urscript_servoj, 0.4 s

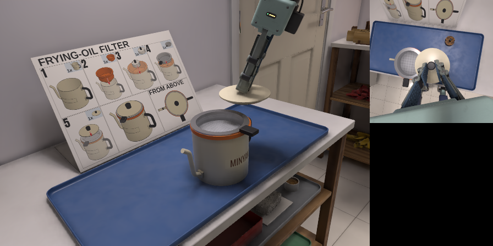R joints -75 34 -108 132 59 59 101, 424 -51 1014, 36 8 -93, 25 -97 1, 23. Torso joints 317. Camera 117 508 1221, 60 -67 -43, -77 -64 -8
servoj([-1.3043, 0.6017, -1.8853, 2.2961, 1.0383, 1.0259, 1.7586])
rq_move(212)
set_torso([0.317])

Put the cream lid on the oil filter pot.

servoj([-1.4172, 0.6540, -1.9182, 2.2945, 1.0607, 1.0687, 1.8167])
rq_move(255)
